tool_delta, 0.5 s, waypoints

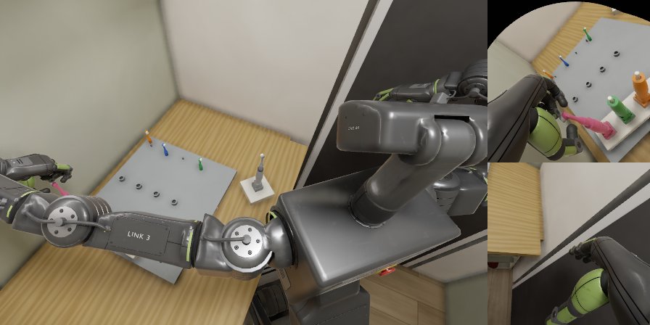R 458 497 537, 0 100 1, -57 0 82, 96, tips 15 -12 123, 21 106 124, 4 106 125, -13 107 122, -28 104 102. L -488 615 342, 1 100 0, -64 0 -76, 17, tips 17 -24 106, 17 -69 107, 6 -44 74, -10 -41 63, -21 -39 59. Base. Camera 848, 4 81 58, 100 -5 0

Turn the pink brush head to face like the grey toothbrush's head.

R500499500500500501500 L500501494t500500500i500500500m500500501r500501502l500500500 B500500500
